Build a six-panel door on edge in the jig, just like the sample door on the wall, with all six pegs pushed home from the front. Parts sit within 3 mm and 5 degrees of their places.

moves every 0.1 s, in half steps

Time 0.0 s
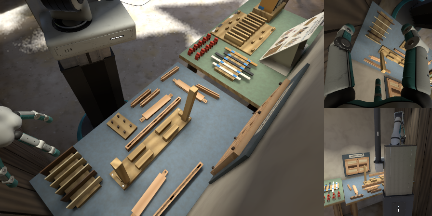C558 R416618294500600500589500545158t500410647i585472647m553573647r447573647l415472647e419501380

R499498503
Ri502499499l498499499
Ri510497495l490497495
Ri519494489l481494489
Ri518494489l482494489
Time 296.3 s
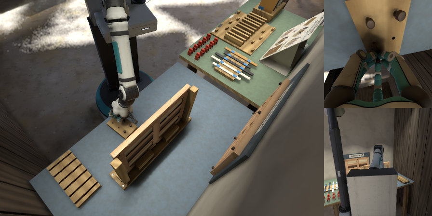C558 R453720375468594506408467519015t500485647i513496647m510513647r491512647l485495647e457585438

Rt500505500i494502499m497496500r504495499l506502499
Rt500501500i499500500m497495500r501500500l506502500
Ri499500499m497495500l501500499
R498498501499500498500t500499499m496494499
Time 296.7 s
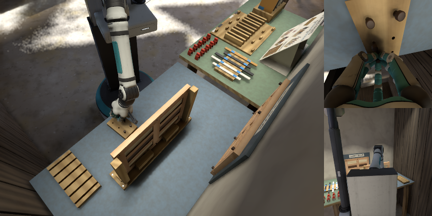C558 R453720375468595506407467519010t500487648i512497648m508510648r493511648l488496648e457585438

R498496501499500491500t500506497i491503495m496495496r505492496l508502495
R497492502497500485500t500511495i486505492m493491492r508488493l514504492
R496486501496500483500l515505492
R497480502497500488500i487504493
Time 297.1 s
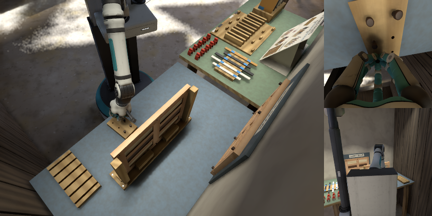C558 R453719375476597505405476520007t500488647i510497647m506509647r493510647l488496647e455582439

R497470502498500494500i487503493r507489493
R498464501t500508496
R498464501
R499470503
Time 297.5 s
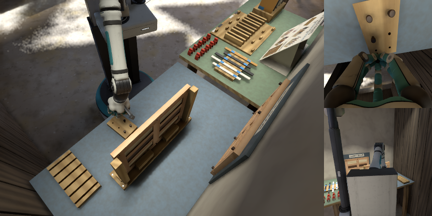C558 R452712375479598504404478520007t500488647i510497647m507509647r493510647l488497647e453578443

R498480501
hold
hold
hold
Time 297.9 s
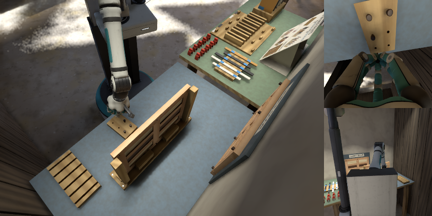C558 R452710375479598504404478520007t500488647i510497647m507509647r493510647l488497647e453577444

hold
R497496499503502493500t500509495r507488492l514503492
R496494493506506487500
R492486484509512477500
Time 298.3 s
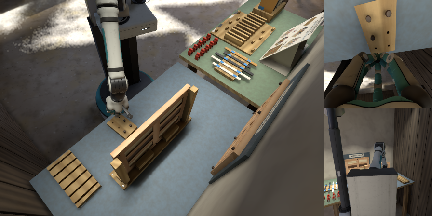C558 R452709374485599507404484522007t500488647i510497647m506509647r493510647l488496647e451577443

R492482474511514466500
R501480458508516454500i486503492m493491493r507487492l514504492
R514486445502516446500t500510494i485503491m492490492r508486491l515505491
R525496433494518444500t500511494i483504490m491489492r509485490l517505490
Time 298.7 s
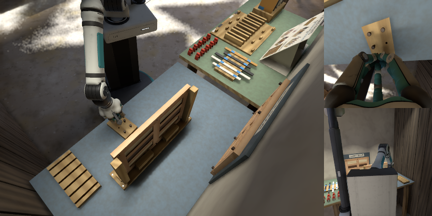C558 R455706365520597511407515533006t500488647i510497647m506509646r493509647l488496647e443581439

R531506424487520444500t500512493i482505489m491488491r510484489l518505489
R527510415480522446500
R520510407477522448500i482504489
R508506403473524453500
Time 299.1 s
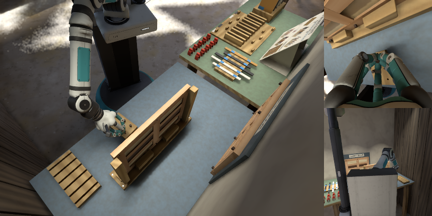C558 R461708345555583492426553541006t500488647i510497647m506508646r493509647l488496647e435592432

R499504405471526457500
R492504409467528462500
R491508415464530464500
R490516425466530470500
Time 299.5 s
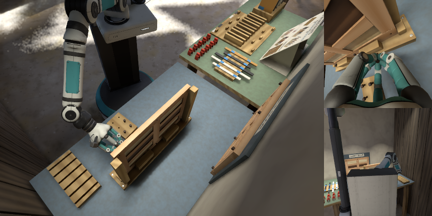C558 R460708325570561463451579538006t500488647i510497647m506508646r493509647l488496647e429603426

R491528436468530478500
R495532453474526486500
R499534469483522492500
R503524483491512497500
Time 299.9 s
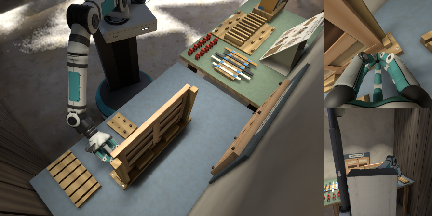C558 R458714315568548444464588532006t500488647i510497647m506508646r493509647l488496647e428613423

R506514491
R505504497497502499500
hold
hold
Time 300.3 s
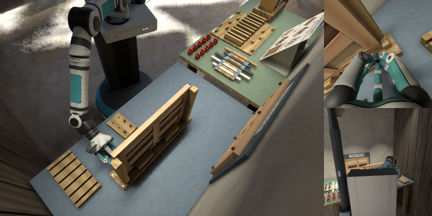C558 R459716314566546441465589531006t500488647i510497647m506508646r493509647l488496647e428615422

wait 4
R502498503
Rm491489492r509483488
hold
hold
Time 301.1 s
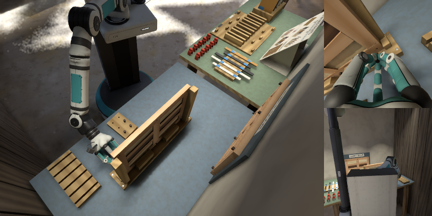C558 R459716314566546441465589531006t500488647i510497647m506508646r493509647l488496647e429615422

R507494496
R512490489501500502500
R512492489
R510496493
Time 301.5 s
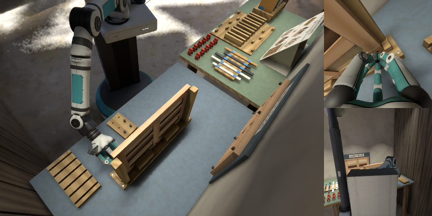C558 R461715312566547442465588531006t500488647i510497647m506508647r493509647l488496647e430615422

R507498496
R505498497
R504500499
R504502499
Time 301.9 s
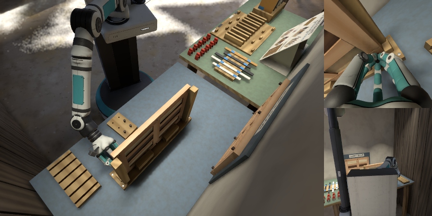C558 R462715311566547442465588531006t500488647i510497647m506508647r493509647l488496647e430616422

R504504499
R504504499
R504504499
R504504499
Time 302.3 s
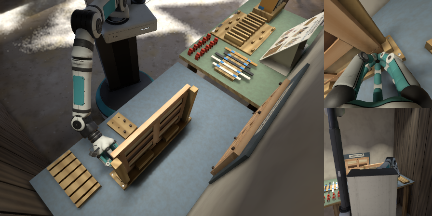C558 R462716310566547441465588531006t500488647i510497647m506508647r493509647l488496647e430618422

R504504499i482503490m492489492r511484488
hold
Rt499513493
hold
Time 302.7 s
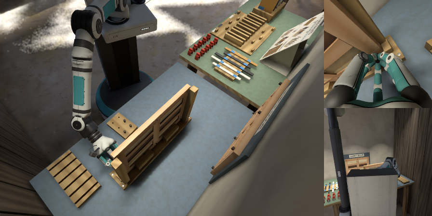C558 R462716310566547441465588531006t500488647i510496648m506508647r493509647l488496647e430618421

hold
R504506499
R503510498t499513492i482504489r511483487l519506489
R505510497t499513492
R509508496t499513492l519505488
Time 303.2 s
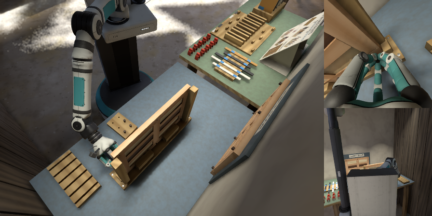C558 R462717310566547441465589531006t500489647i510496648m507509647r493509647l489497647e431619421

R509506496t499513492m491488491r511482486
R509504496t499513492
R509504496
hold
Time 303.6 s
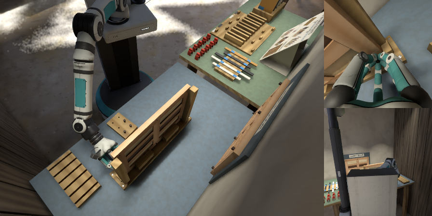C558 R464718309566546441465589531007t500489646i510497648m507509647r494510647l489497647e431621421

hold
hold
Rt499509495i486503492m492490493r508485490l514503492
Rt500503499i495501498m497496498r503495497l505501498
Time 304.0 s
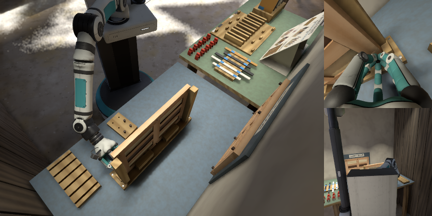C558 R464718309566546441465589531007t500489646i510497648m507510648r493510647l489497647e431621421

Rt500499500i501500500m501500500r500501500l499500500
hold
Rt500499499m500500499r500501499
Ri500500499m500501499r499501499l500500499
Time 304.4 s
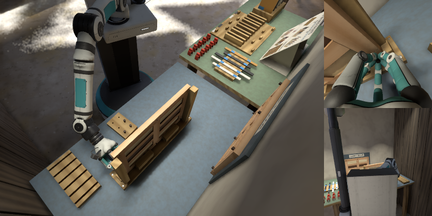C558 R464718309566547442465588531010t500487647i512496648m508510648r493511647l487497648e431620421

Rt500498499i502499499m502503499r498503500l497499499
Rt500497499i503499499m502504499r497505500l496499499
Rt500497500m503505500r496505501
Rt500498501m503505501r496506501l498499501
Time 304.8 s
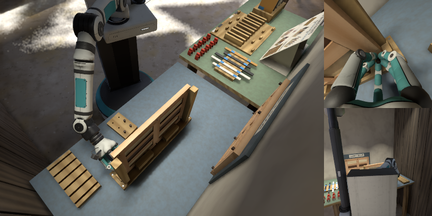C558 R464718308566547442464588531012t500485645i514495647m509511646r493511646l484496646e432620421

Rm503506502r495506502l500500501
hold
R499504503r496506502
Rm502506503r496507503
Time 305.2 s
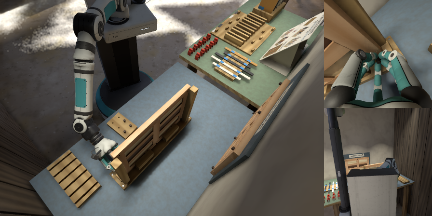C558 R464717308566547442464588531013t500485645i515495647m510511646r491512646l484496647e432620421

Rm502507503
R496506508r497508503
R489506512t500498502m502507503
R487506516
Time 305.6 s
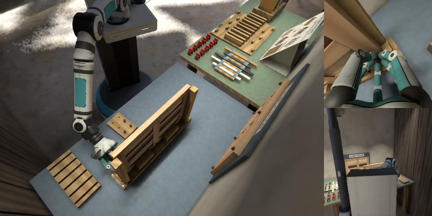C558 R464717309566547442465588531016t500484646i515495647m510512647r490512646l484496647e431620421

R487504516498502497500t500501500r498508503
R491496511486500483500t500502499m501506502
R494488509476500471500
R499488503480500477500m500503501r500504502
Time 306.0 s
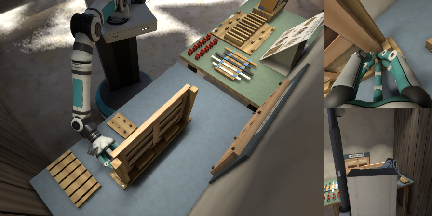C558 R462716311570535438474594523023t500485646i515495647m511518649r488518649l484496647e428622421

R505490497m500499500r501500500
R510492493i501500500m499496498r502496498
R512498492t500499500m499495498r502494497
R512498492m498496498l500499499
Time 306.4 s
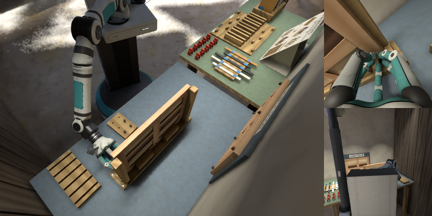C558 R463715310572530437478596520020t500485646i516495647m511516648r490516648l484496647e429624420

R510498493r501497499
R508496497i500500499
R506496498
Rr500499500
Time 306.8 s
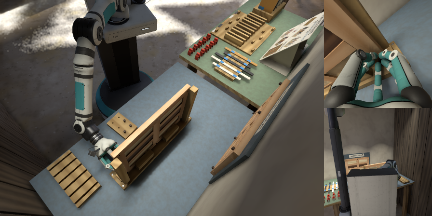C558 R465715308572529437478596520016t500486645i516495646m510514647r491514647l484495646e430625420

Rt500498501
Rt500498502
Rt500497502
Rm500499499
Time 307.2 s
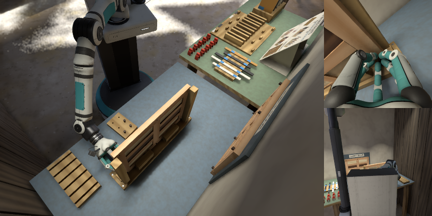C558 R465715308572529437478596520015t500486646i516495646m510514647r490513647l484495646e430625420

Rt500496502
hold
hold
R498498504t500491502i503499500m502503500r498503499l497499500
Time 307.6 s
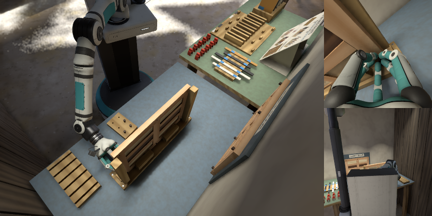C558 R465715308572529437478596520015t500486646i516495646m510513646r491513647l484495646e430625420

R492494510t500486502i506498500m504506500r496506500l494498500
R485486520500498500500t500482501i509497500m506508500r494508500l491497500
R479478533503494501500t500487500i509497501m505508501r494508501l491497501
R486468548507486503500t500497499r496505500
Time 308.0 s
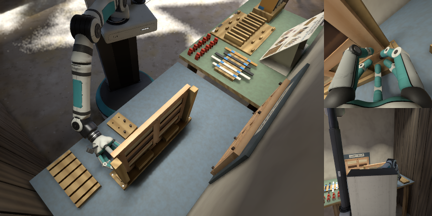C558 R462713312573530438478595520038t500468647i523493646m515520646r486520647l477492646e428621421

R497454557512476504500t500503499
R508446569520468508500m501501500
R510444580526464514500t500503500l499500500
R503446587531462520500
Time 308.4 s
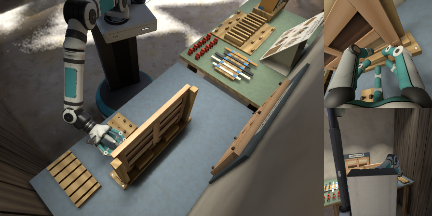C558 R463703327581541458468591527040t500471647i527492647m516523647r484523646l473491647e426607425

R492450589534464523500
R478454589535468527500
R468460589534472533500
R470466585534476537500
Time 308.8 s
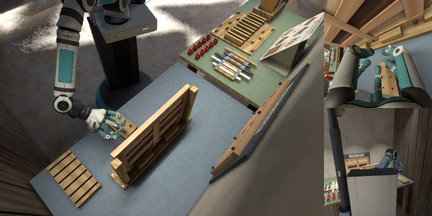C558 R459695346577563489444575537040t500472647i527492647m516523647r483523646l473491647e427593432

R479474579532478541500
R494484569528478546500
R506496563526478550500
R514514553522480555500
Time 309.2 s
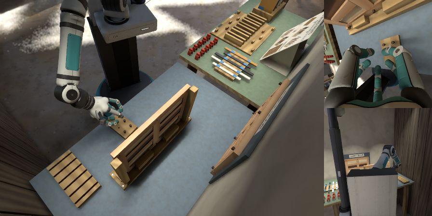C558 R457692362553583515420545540040t500472647i527492647m516523647r483523646l473491647e433584437

R515530548515482558500
R515544540508484559500
R514552532502486561500
R514554522492486560500
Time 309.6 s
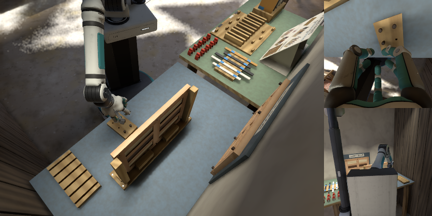C558 R458702370513596525405504532040t500472647i527492647m516523647r483523646l473491647e445583438

R517550515485484556500
R522538504482482548500
R525528498481482539500
R521518496482486527500
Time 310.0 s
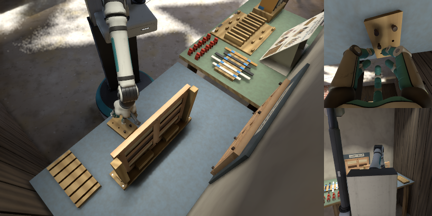C558 R461710371476596514406473522040t500472647i527492647m516523647r483523646l473491647e458584438

R514508496487490516500
R506502498
hold
hold
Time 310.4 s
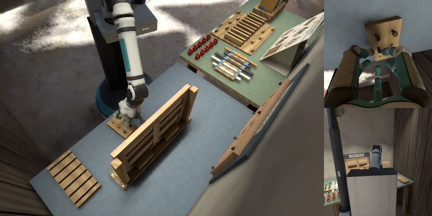C558 R463712370468595507407468519040t500472647i527492647m516523647r483523646l473491647e462585439

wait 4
R497498499
hold
hold
hold
R493506497498498501500t500504500i496501500m498497500r502498500l504501500
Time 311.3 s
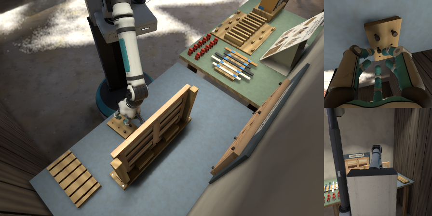C558 R463712370468595507407468519040t500472647i527492647m516523647r483523646l473491647e461585439

R491514494t500505500i495502500m497496500r503496500l506502500
R490522492t500506500i494502500m497496500
R491526494t500505500i494502500m497496500r503496500l506502500
R492524496t500505500i494502500m497496500r503496500l506502500
